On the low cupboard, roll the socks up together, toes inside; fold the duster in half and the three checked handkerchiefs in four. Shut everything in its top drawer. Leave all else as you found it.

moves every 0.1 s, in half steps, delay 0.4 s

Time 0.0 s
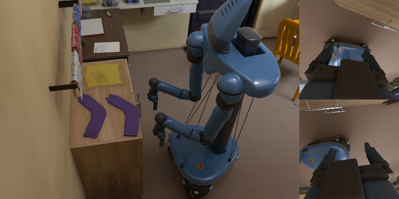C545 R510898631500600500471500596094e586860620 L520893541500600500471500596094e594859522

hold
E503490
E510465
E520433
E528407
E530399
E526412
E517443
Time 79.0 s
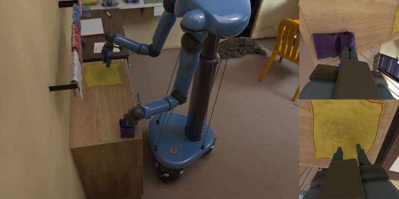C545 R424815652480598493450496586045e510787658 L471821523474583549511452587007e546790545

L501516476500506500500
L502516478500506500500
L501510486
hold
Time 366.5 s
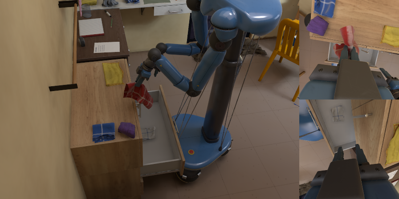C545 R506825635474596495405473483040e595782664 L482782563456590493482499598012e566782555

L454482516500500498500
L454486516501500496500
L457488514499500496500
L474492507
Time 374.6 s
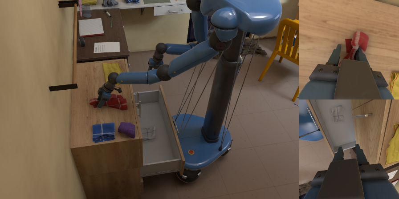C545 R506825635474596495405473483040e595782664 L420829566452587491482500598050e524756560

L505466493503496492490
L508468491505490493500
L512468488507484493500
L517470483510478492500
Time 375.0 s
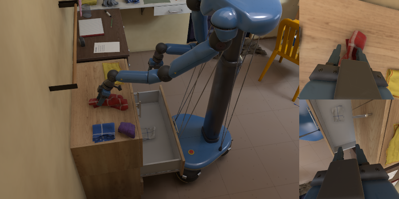C545 R506825635474596495405473483040e595782664 L420824566453588491482500598050e526758559

L524472478512474492500
L531474473512472492500
L538476468512472492500
L543474463512474492500
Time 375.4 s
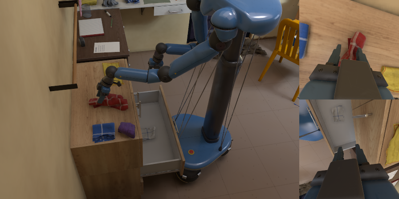C545 R506825635474596495405473483040e595782664 L422816563459591492475497597050e526758558

L548478458512474492500
L553478455512474492500
L558480452510472492500
L560482448510472492500
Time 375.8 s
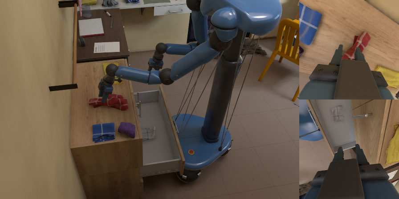C545 R506825635474596495405473483040e595782664 L429810558466594492455491589040e528761555

L548488460509480494500
L524494482
L505498497500498498500
hold
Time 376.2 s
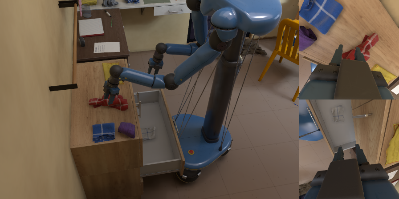C545 R506825635474596495405473483040e595782664 L440805548473596494438487577040e534766550

hold
L500500500
R498498498500502500492
R485490493498514500500
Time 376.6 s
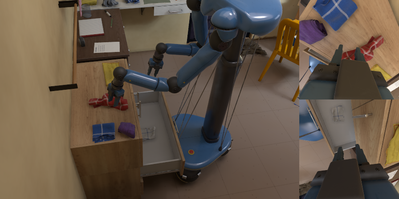C545 R506825635474596495405473483040e595782664 L447803542476597496430486570040e538769548

R472484487496528497500
R464482483495534495500
R463482481495534495500
R465482481495534495500
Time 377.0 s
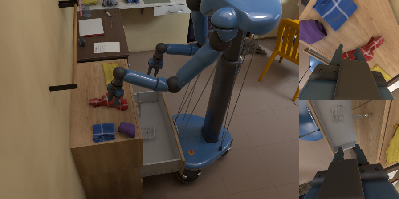C545 R506825635474596495405473483040e595782664 L447803543476597496430486570040e537768548

R465484481496534497500
R465486481496534497500
R463486479495532495500
R463486479495532495500
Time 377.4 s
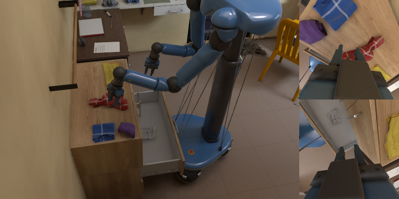C545 R498821632476597498403476507032e585784661 L447803543476597496430486570040e538769548

R463488479496534497500
R463490479496534497500
R464492477495534495500
R464494477495534495500
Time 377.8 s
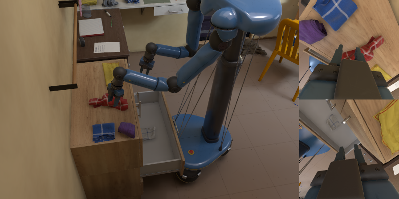C545 R490818627479598501408479532032e573786656 L447803543476597496430486570040e538769548

R462496477496534497500
R462496475496532497500
R462498475494532497500
R462498475495534495500
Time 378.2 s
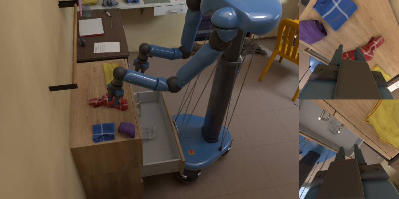C545 R482816622482598503419484556032e561785651 L447803542476597496430486570040e538768548

R462498475495534495500
R462500473494534497500
R461502470496534497500
R461500470496532497500
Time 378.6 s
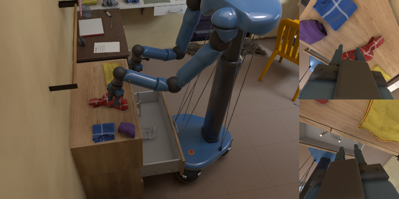C545 R475815618485599504433487573032e551783646 L447803542476597496430486570040e538768548

R461500470494532497500
R459502468494534497500
R459504468495534495500
R459504468495534495500
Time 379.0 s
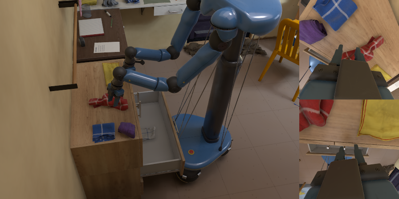C545 R466816612490599504455492589032e540779641 L447803542476597496430486570040e538769548

R459504468496534497500
R459506466496532497500
R460508464494532497500
R458508464494534497500
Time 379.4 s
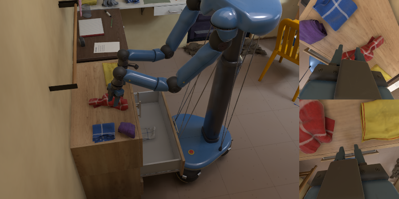C545 R456816604495600502482497598032e530773636 L447803542476597496430486570040e538769548

R461508467494532497500
R477504480496518499500
hold
R500500500
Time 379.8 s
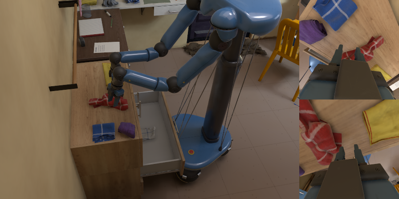C545 R446818596498600500507500600032e520765631 L447803542476597496430486570040e538769548

R502498500500500500500
R500498500
hold
hold
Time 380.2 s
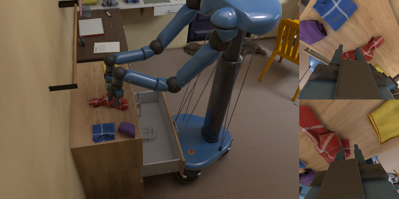C545 R441819592499600498522502597032e514759628 L447803542476597496430486570040e538769548

R501520504
R502538509
R502542509
R499534504
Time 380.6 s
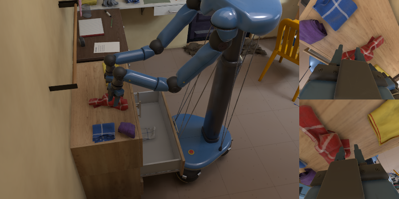C545 R441819592499600498522502597032e513759628 L447803543476597496430486570040e538768548

R498528498
R498524491
R499520492
R501514494
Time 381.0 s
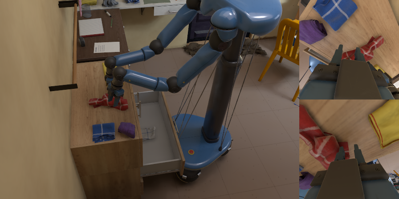C545 R441825593500600498522502597032e513759628 L447803542476597496430486570040e537768548

R500510498
R500508500
R500506500
hold
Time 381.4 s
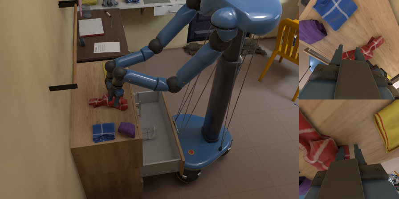C545 R441832592500600498522502597032e512757627 L447803542476597496430486570040e538768548

hold
R502506500502502498495
hold
hold
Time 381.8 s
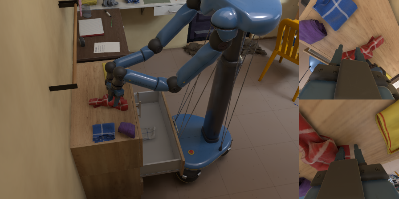C545 R441833591499600498522502597032e511756627 L447803543476597496430486570040e538768548

hold
R502506502500500500495
R500506500
R500506498500500500494
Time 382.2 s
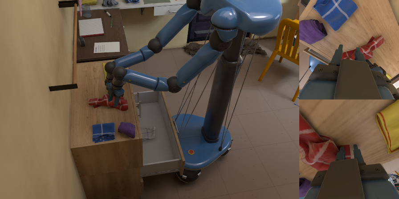C545 R441833591500600498523502597028e511756626 L447803543476597496430486570040e538768548

R501506496
R501506496500500500492
R499506494500500500492
R499506494
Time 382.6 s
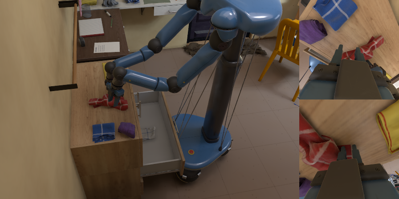C545 R441833591499600498523502597022e511756626 L447803542476597496430486570040e538768548

R500506490498500500500
R500506488496500501500
R499506492
hold
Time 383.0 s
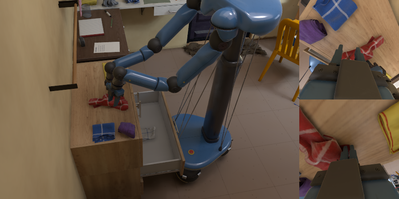C545 R440833590499600498523503597008e510755626 L447803543476597496430486570040e537768548

R502506498
hold
hold
R502504498
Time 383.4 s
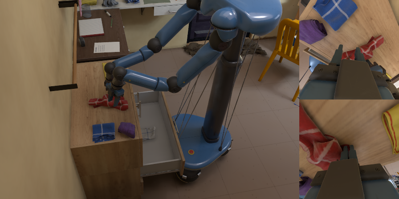C545 R440833588498600496523505597007e510755625 L447803543476597496430486570040e537768548

R502500498
R502498500
R502496500500500500495
hold
R500494500
R499486504
R501480508
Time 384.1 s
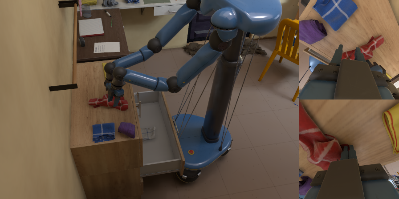C545 R440833588498600496523504597006e510755625 L447803542476597496430486570040e537769548

R503478515
R505476517
R505474519
R503478519
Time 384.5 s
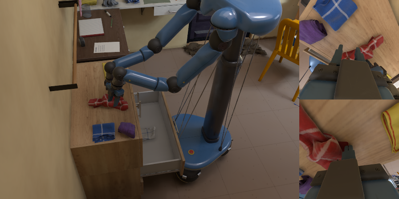C545 R440831588498600496523504597001e511756626 L447803542476597496430486570040e537768548

R502488511
hold
R502500500
hold
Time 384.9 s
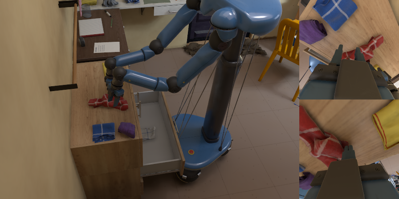C545 R441826592498600496523505597001e514759628 L447803542476597496430486570040e537768548

R502498502500502498500
R506496511500514500500
R510496522500528502500
R513496527502534502500
R516496525502536502500
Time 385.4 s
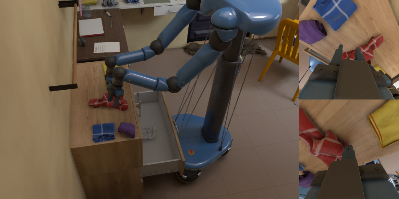C545 R441824593498600496523504597001e514760629 L447803542476597496430486570040e537768548

R516496525502536502500
R515498527502536500500
R516500525500534502500
R518500526500534502500
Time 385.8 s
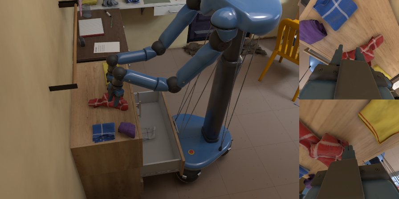C545 R443823597497600497540504592001e518764632 L447803542476597496430486570040e537768548

R520500526498534502500
R520500524497532504500
R520500524497532504500
R518498526497532504500
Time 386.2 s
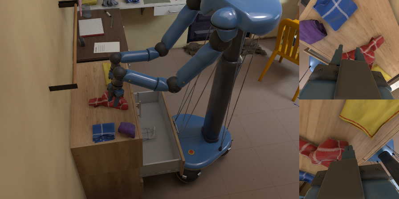C545 R446823603495600498563505577001e523769635 L447803542476597496430486570040e537768548

R516500525498532502500
R514500525498530502500
R509500526497526504500
R507500526497522504500
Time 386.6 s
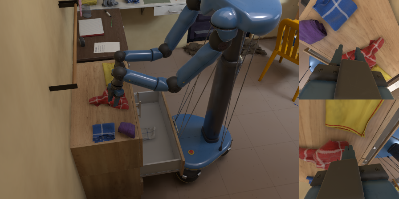C545 R450823608492600498581508559001e529773639 L447803543476597496430486570040e537768548

R507500526498520502500
R507500526498520502500
R504498525498522502500
R502500525498520502500
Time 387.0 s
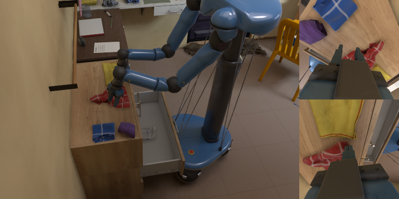C545 R453823614490599498592510539001e534776642 L447803542476597496430486570040e537768548

R501500514498512502500
R501500504
hold
hold
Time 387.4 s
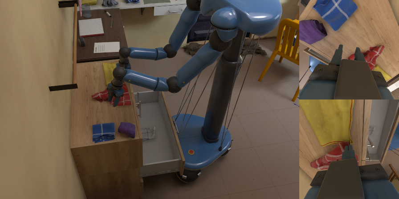C545 R455823619488599498596512526001e537778645 L447803542476597496430486570040e537768548

L504504501498516500488
L509510504496532497500
L513512506496538497500
L513510506494538497500
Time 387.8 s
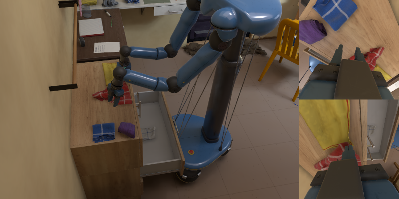C545 R455823622487599497597513518001e538779646 L447803543476597496430486570040e538768548

L513512506494536497500
L513512508496536497500
L513512508496538497500
L513510508494538497500
